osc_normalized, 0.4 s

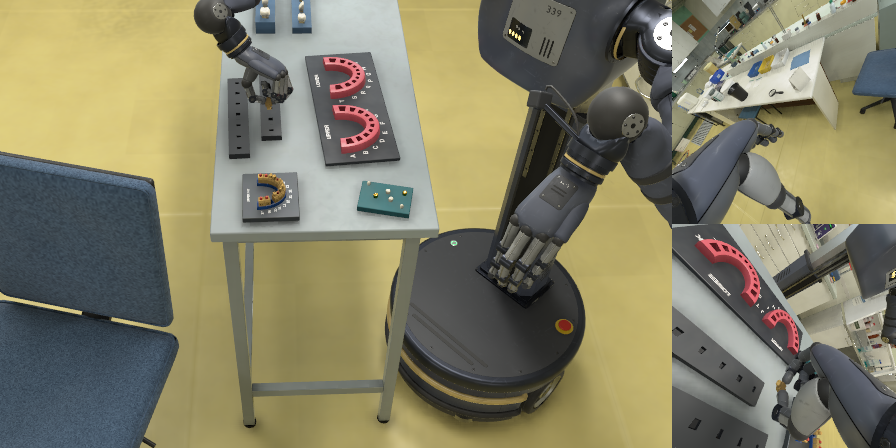R 414 -401 81, 22 25 -94, -75 66 0, 2, tips 18 33 106, 18 58 108, 7 44 70, -9 41 63, -21 40 56. L 534 298 334, 0 0 -100, -100 0 0, 96, tips 15 12 123, 21 -106 124, 4 -106 125, -13 -107 122, -28 -104 102. Base. Camera 1223 610 1178, -47 -46 -75, -73 69 3

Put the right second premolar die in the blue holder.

[-0.029, -0.024, 0.449, -0.289, 0.244, -0.004, 0.99, 0.000, 0.000, 0.000, 0.000, 0.000, 0.000, 0.000, 0.000, 0.000, 0.000, 0.000, 0.000, 0.000, 0.000, 0.000, 0.000, 0.000, 0.000, 0.000, 0.000, 0.000, -1.00, 0.000, 0.000, 0.000, 0.000, 0.000, 0.000, 0.000, 0.000, 0.000, 0.000, 0.000, 0.000, 0.000, 0.000, 0.000, 0.000, 0.000, 0.000]
